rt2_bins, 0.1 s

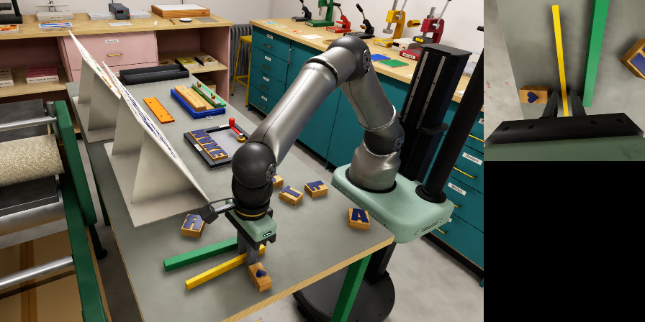R 623 160 18, 0 0 -100, 6 -100 0, 22. Base. Camera 891 556 556, -44 -72 -54, -87 50 5

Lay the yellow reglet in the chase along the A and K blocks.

0 128 128 128 128 128 128 255 128 128 128
